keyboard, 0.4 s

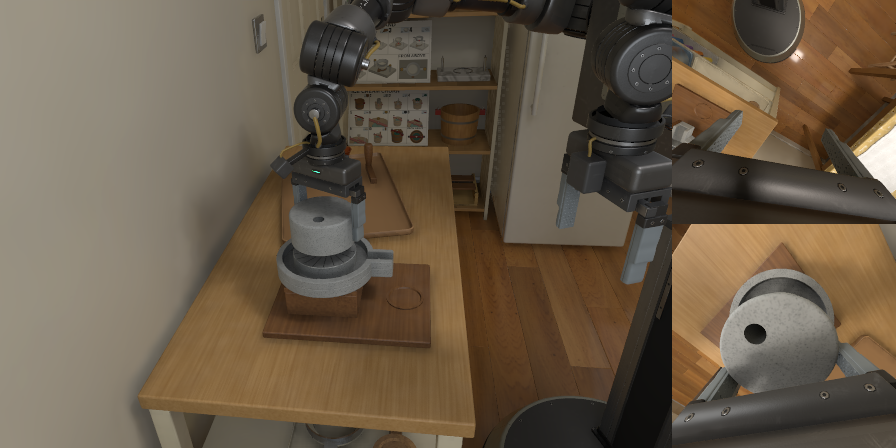R -34 449 769, 0 100 -1, -80 0 60, 108. L 285 339 508, 0 100 0, 22 0 -98, 110. Camera 605, -3 51 86, 100 5 0

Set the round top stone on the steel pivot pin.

R> f11 x23
